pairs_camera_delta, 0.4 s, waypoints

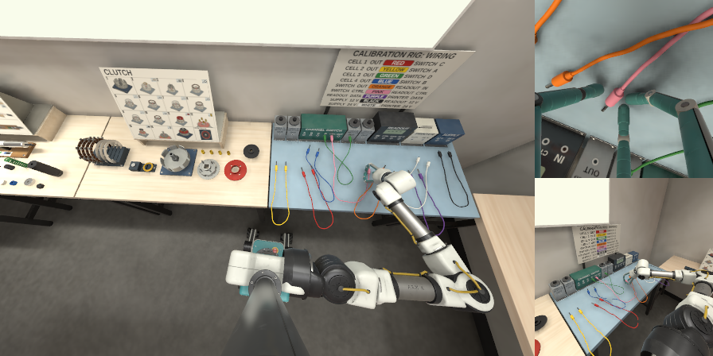R 552 -34 985, 10 -18 98, -98 -16 7, 22, tips 0 -35 199, 8 4 200, -7 4 200. Base. Camera 925, -1 -36 -93

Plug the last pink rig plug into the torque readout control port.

position x=+0 y=+3 z=+7 rotation rx=+0.0 ry=+0.0 rz=+0.0 grip=+6 index index_x=+10 index_y=+4 index_z=+3 middle middle_x=-1 middle_y=+0 middle_z=+0 | base forward=+0 left=+0 turn_left=+0.0
